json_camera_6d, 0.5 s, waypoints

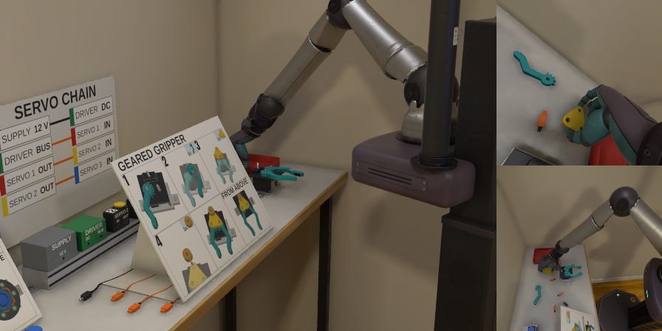R -44 21 2026, 1 96 29, -90 -11 42, 34, tips 15 13 125, 15 80 126, 6 45 63, -10 42 56, -22 42 51. Base. Camera 650, -1 -95 -30
{"arm": {"position": [-0.044, 0.021, 2.026], "rotation": [-0.431, 0.268, -0.861, -0.902, -0.113, 0.416], "gripper": 0.034, "thumb": [0.015, 0.013, 0.125], "index": [0.015, 0.080, 0.126], "middle": [0.006, 0.045, 0.063], "ring": [-0.010, 0.042, 0.056], "little": [-0.022, 0.042, 0.051]}, "base": [0.000, 0.000, 0.000]}

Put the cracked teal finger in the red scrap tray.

{"arm": {"position": [-0.022, -0.039, 1.993], "rotation": [-0.488, 0.261, -0.833, -0.873, -0.131, 0.470], "gripper": 0.040, "thumb": [0.015, 0.008, 0.125], "index": [0.015, 0.085, 0.126], "middle": [0.006, 0.044, 0.073], "ring": [-0.010, 0.040, 0.064], "little": [-0.021, 0.039, 0.058]}, "base": [0.000, 0.000, 0.000]}
